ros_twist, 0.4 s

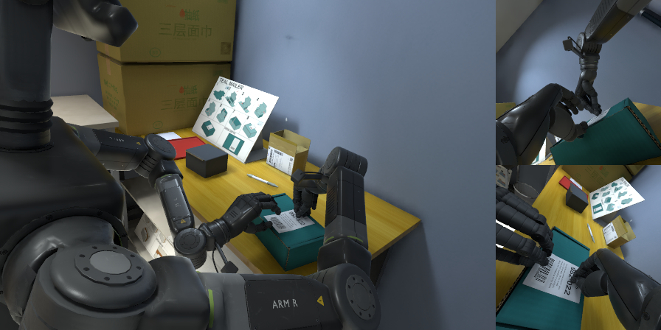R 616 -33 84, 1 0 -100, 35 94 1, 0, tips 13 51 120, 21 46 123, 2 48 123, -12 50 121, -27 53 109. L 522 -16 99, 91 -4 -41, -41 2 -91, 22, tips 15 -26 124, 21 -64 125, 4 -64 125, -13 -65 122, -27 -66 110. Base. Camera 23 -441 549, 62 66 -43, 76 -64 10

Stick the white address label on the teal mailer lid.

right_twist: {linear: {x: 0.000, y: 0.000, z: 0.001}, angular: {x: 0.00, y: 0.00, z: 0.00}}
right_gripper: {position: 0.000}
right_thumb: {thumb_x: -0.013, thumb_y: -0.055, thumb_z: 0.032}
right_index: {index_x: 0.009, index_y: 0.033, index_z: 0.021}
right_middle: {middle_x: -0.003, middle_y: 0.015, middle_z: 0.009}
right_ring: {ring_x: 0.000, ring_y: 0.000, ring_z: 0.000}
right_little: {little_x: 0.000, little_y: 0.000, little_z: 0.000}
left_twist: {linear: {x: 0.001, y: 0.005, z: 0.040}, angular: {x: 0.00, y: 0.04, z: 0.00}}
left_gripper: {position: 0.029}
left_thumb: {thumb_x: -0.001, thumb_y: 0.003, thumb_z: 0.001}
left_index: {index_x: 0.000, index_y: 0.000, index_z: 0.000}
left_middle: {middle_x: 0.000, middle_y: 0.000, middle_z: 0.000}
left_ring: {ring_x: 0.000, ring_y: 0.000, ring_z: 0.000}
left_little: {little_x: 0.000, little_y: 0.000, little_z: 0.000}
cmd_vel: {linear: {x: 0.000, y: 0.000}, angular: {z: 0.000}}
